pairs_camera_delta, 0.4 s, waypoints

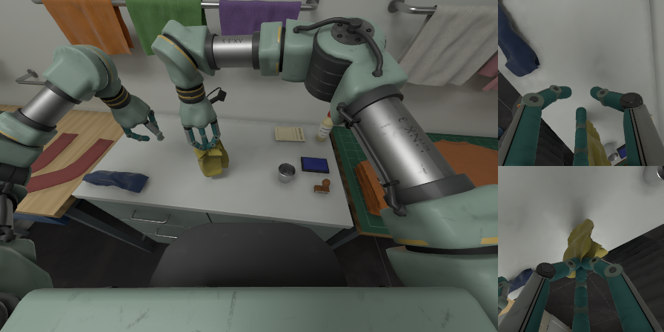R -128 -66 498, 0 62 79, 38 73 -57, 1, tips 0 -9 147, 7 4 147, -7 4 147. L -322 -107 560, 4 40 92, 1 -92 40, 34, tips 0 25 147, 22 -12 146, -22 -12 147. Base. Head 0 52. Camera 973, 0 -62 -79

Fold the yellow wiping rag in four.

R: position x=-9 y=-3 z=+4 rotation rx=+0.4 ry=-7.1 rz=-8.7 grip=+9 thumb thumb_x=+0 thumb_y=+16 thumb_z=-10 index index_x=-20 index_y=-12 index_z=-15 middle middle_x=+21 middle_y=-13 middle_z=-16 | L: position x=+0 y=+0 z=+0 grip=+1 thumb thumb_x=+0 thumb_y=+0 thumb_z=+0 index index_x=+0 index_y=+0 index_z=+0 middle middle_x=-1 middle_y=-1 middle_z=+0 | base forward=+0 left=+0 turn_left=+0.0
